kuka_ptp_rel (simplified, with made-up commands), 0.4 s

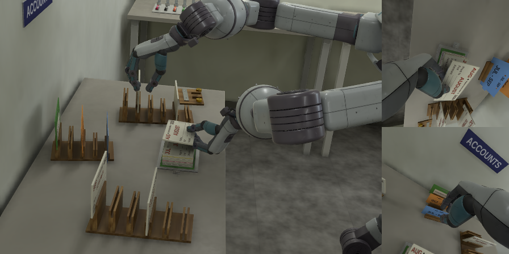R joints 119 28 -83 94 49 -79 68, 873 6 253, 13 0 -99, 99 0 13, 15, tips 21 40 153, 34 76 155, 10 76 154. L joints 119 34 -114 120 29 -52 -109, 719 -51 82, 78 -61 -15, 5 -18 98, 0, tips 22 -48 152, 32 -68 154, 3 -66 153. Torso joints 406. Base. Camera 709 1671 907, 1 -91 -42, -100 -5 8

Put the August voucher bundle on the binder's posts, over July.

R: PTP_REL {A1 0.02, A2 0.02, A3 0.01, A4 0.07, A5 -0.01, A6 -0.04, A7 0.04}
R: GRIP(15.1)
L: PTP_REL {A1 -0.04, A2 0.34, A3 -0.04, A4 0.57, A5 -0.28, A6 -0.25, A7 0.14}
L: SET_index({index_x 0.0, index_y -4.0, index_z 2.1})
L: SET_middle({middle_x -0.1, middle_y 0.4, middle_z -0.3})
